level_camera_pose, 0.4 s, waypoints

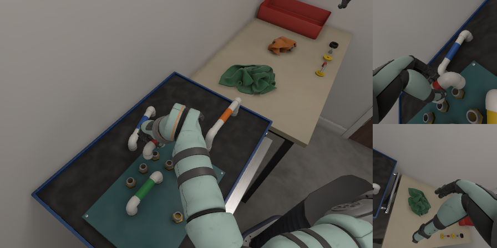R 435 242 548, 1 100 0, -44 0 90, 81, tips 13 -10 103, 18 89 104, 3 90 105. L -53 559 363, 0 100 0, 82 0 -57, 18, tips 12 -23 105, 18 -52 106, 3 -55 106. Base. Camera 645, 6 79 61, 100 -7 0
R609560387501600500456500590081t500500500i500500500m500500500 L487640341500600500582500443018t500500500i500500500m500500500 B500500500

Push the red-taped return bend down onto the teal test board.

L483644335500600500583500444003t502492498i500505498m500503499
